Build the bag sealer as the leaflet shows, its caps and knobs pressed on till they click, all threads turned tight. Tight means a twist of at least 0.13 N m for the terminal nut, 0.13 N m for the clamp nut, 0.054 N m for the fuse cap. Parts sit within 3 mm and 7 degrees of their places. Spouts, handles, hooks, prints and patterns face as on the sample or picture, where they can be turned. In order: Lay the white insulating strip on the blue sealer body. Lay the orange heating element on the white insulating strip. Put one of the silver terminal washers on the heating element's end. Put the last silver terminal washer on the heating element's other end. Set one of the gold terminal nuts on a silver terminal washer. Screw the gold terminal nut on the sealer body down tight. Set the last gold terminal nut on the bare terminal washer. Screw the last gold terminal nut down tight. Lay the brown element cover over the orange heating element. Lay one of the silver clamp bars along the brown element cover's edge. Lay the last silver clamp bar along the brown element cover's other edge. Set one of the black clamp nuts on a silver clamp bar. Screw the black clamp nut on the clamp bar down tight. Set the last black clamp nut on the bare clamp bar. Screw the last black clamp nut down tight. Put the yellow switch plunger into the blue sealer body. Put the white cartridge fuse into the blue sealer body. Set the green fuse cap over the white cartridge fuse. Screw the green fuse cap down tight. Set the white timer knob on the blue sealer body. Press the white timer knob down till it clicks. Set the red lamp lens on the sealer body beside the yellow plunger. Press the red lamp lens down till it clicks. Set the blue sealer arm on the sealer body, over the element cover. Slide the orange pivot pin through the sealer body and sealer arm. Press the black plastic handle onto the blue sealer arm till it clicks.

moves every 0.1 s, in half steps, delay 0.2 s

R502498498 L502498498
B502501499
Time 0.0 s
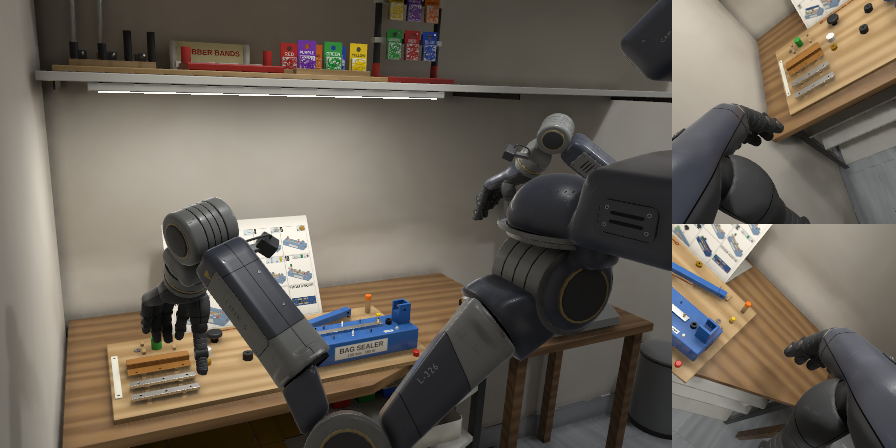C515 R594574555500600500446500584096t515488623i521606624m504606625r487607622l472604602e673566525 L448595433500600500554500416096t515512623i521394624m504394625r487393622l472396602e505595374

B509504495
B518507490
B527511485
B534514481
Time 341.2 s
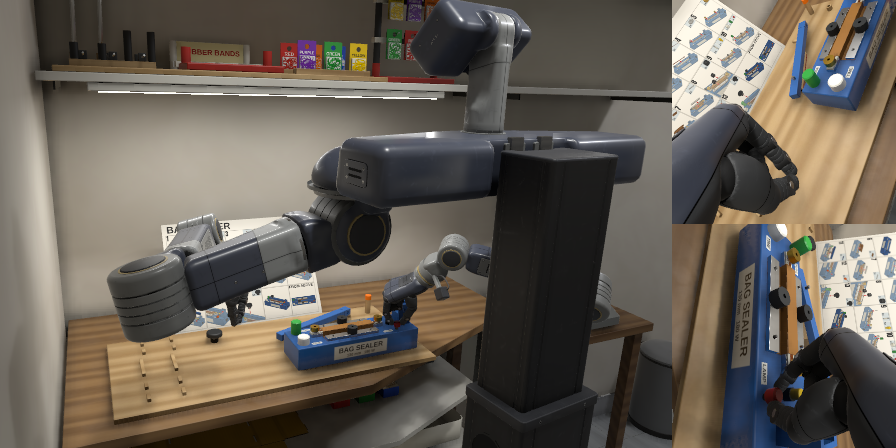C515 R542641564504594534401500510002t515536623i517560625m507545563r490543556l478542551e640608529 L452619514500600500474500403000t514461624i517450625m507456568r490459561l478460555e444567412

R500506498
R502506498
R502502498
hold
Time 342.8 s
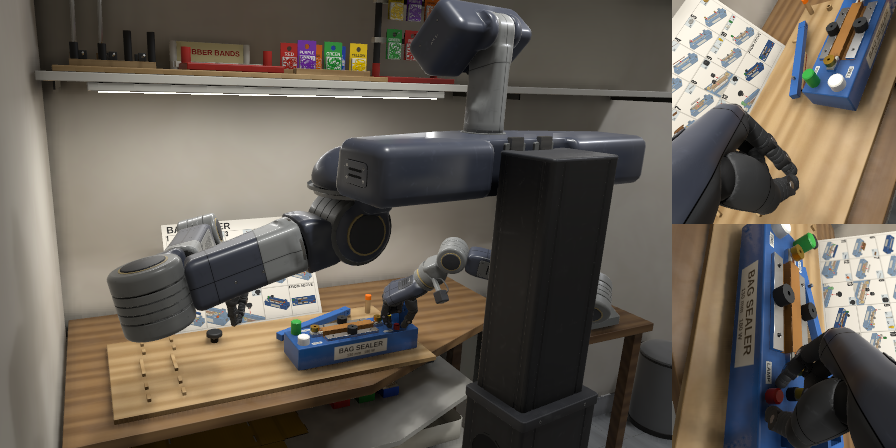C515 R542642564504594534401500510010t515530624i517566625m507545563r490543556l478542551e640608529 L452619514500600500474500403000t514461624i517450625m507456568r490459561l478460555e444567412

R502498498m499500506r500499503l500499504
Rm500500502r500500502l500500503
Rt500499501m500500502r500500502l500500502
Rm500500502r500500502
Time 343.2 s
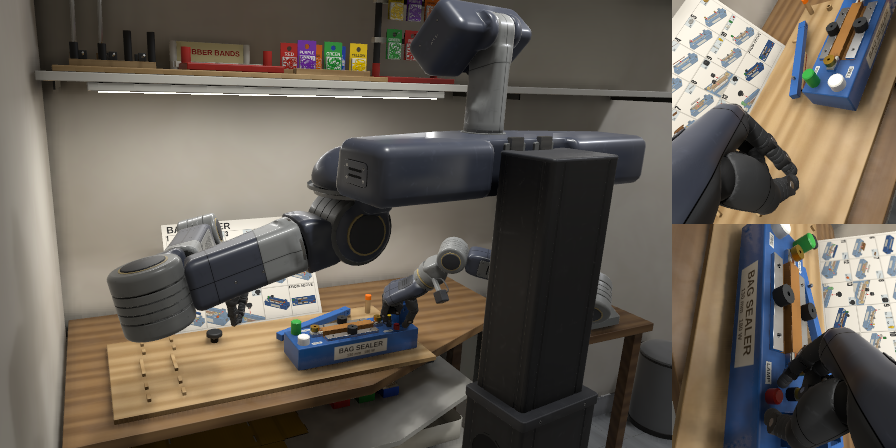C515 R542642564504594534401500510012t515528624i515567625m506543571r490541562l478540557e640608529 L452619514500600500474500403000t514461624i517450625m507456568r490459561l478460555e444567412

Rr500500502l501500502
R502496500t500504500i500496500m500501502r500499503l501500502
R502484498t500506500
R502474498498500500500t500506500i500495500
R504482502488500502500t500505500i500495500
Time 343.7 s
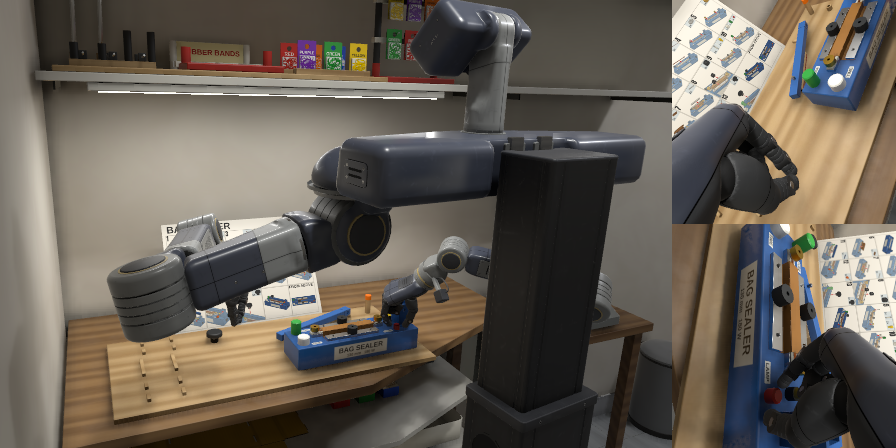C515 R542642565504594534401500510011t515528625i515565625m507543574r490540565l479540559e640608529 L452619514500600500474500403000t514461624i517450625m507456568r490459561l478460555e444567412

R504494506476500503500t500505500i500495500
R506500506470500503500t500505500i501495500
R506498506470500505500t500505500i501495500
R506498506472500505500t500505500i501495500
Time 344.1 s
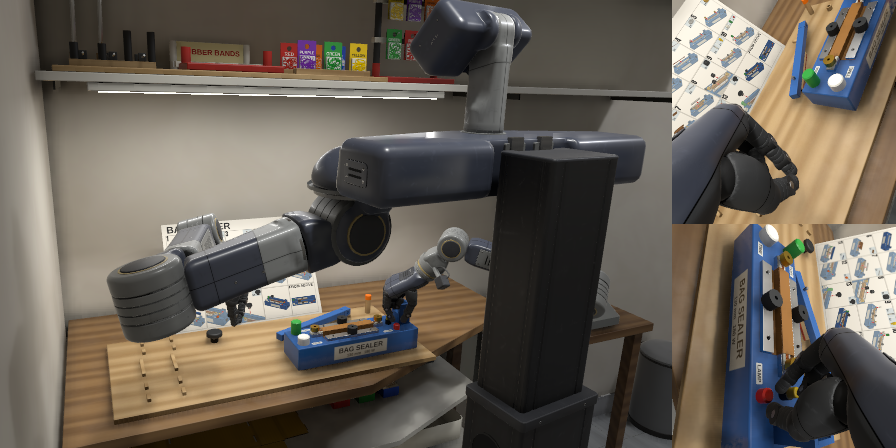C515 R543639565502598522401500510001t515535625i516559626m507544574r490540566l479539560e640607532 L452619514500600500474500403000t514461624i517450625m507456568r490459561l478460555e444567412

R506500504474500503500t500505500i500495500
R504500502484500501500t500505500i500495500
R502500500t501508497i501492497m500500499r500500499l500500499
Rt502518493i503483493m500500497r500500497l500500497
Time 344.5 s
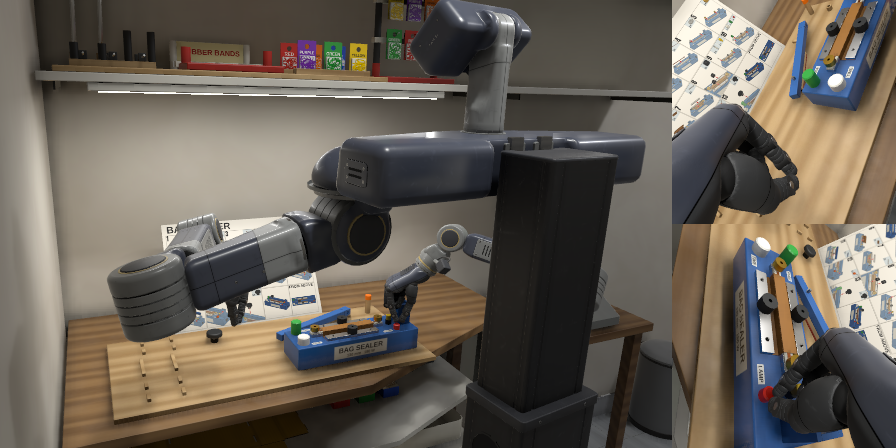C515 R544639566500600501401500510000t515541625i516554626m507544574r490540566l479539560e639605536 L452619514500600500474500403000t514461624i517450625m507456568r490459561l478460555e444567412

Rt502520492i504481492
Rt501511496i502490496m500500497r500500497l501500497
R500502498t501504499i501496499m500500497r500500497l501501498
R500510498i501497499m500500497r500500497l500500498
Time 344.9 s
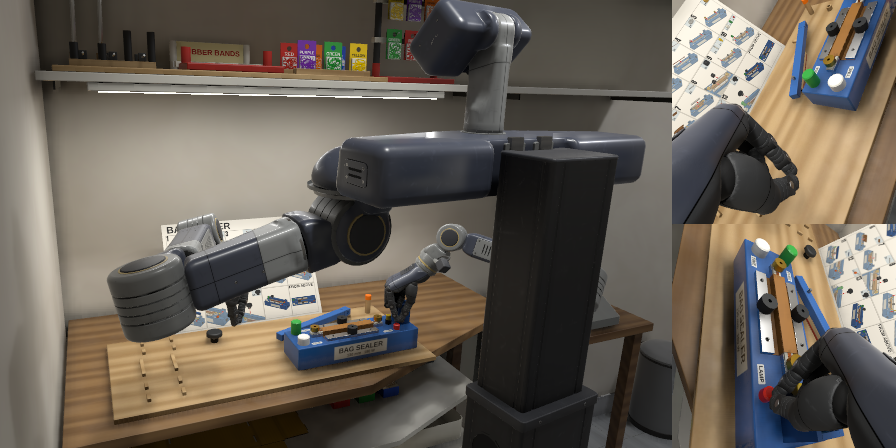C515 R544639565500600501401500510000t515543624i516552626m507544572r490540563l479540557e639605536 L452619514500600500474500403000t514461624i517450625m507456568r490459561l478460555e444567412

R500520498t501503498m500500497r500501498l500500498
R500526498498500500500t500504498l500500499
R500530500
R502536500r499501500
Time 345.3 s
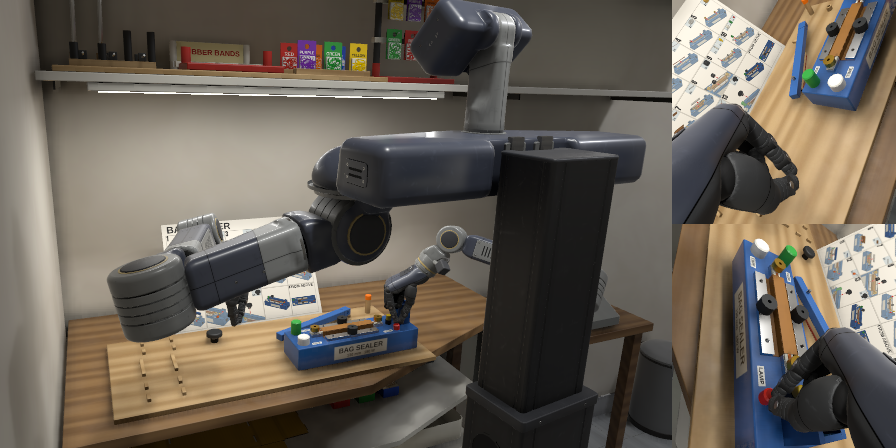C515 R543640565498600501401498510000t515540625i517551625m507544568r491540560l479540555e639606536 L452619513500600500474500403000t514461624i517450625m507456568r490459561l478460555e444567412

R504540498i500502501
Rt502517494i502493497m500500501
R508536498t502519493i502492496
R510526496t502521493i501491496m500500499
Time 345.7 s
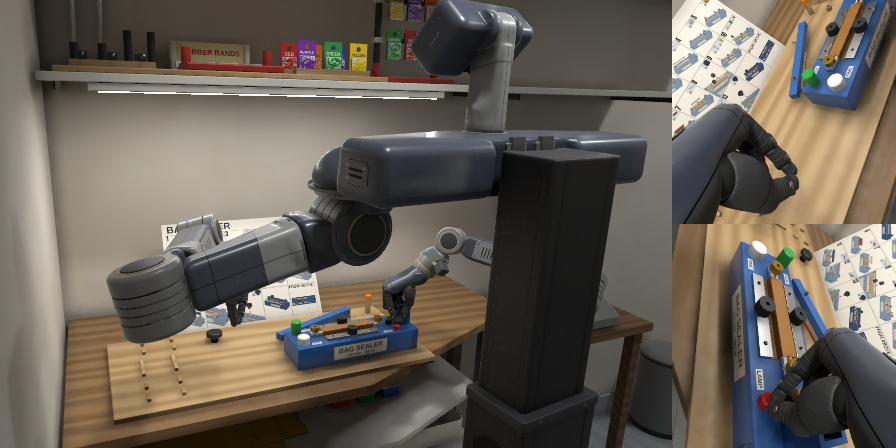C515 R542640566497600501401497511000t514537625i518547624m507544567r490541560l479540555e638606535 L452619513500600500474500403000t514461624i517450625m507456568r490459561l478460555e444567412

R512516492t503521492i501490495r500501499
R512506492t503521492i501488494l500500499
R510500494t503521492i501485493l500501499
R508498496t503520492i498485493m500501499r500500499
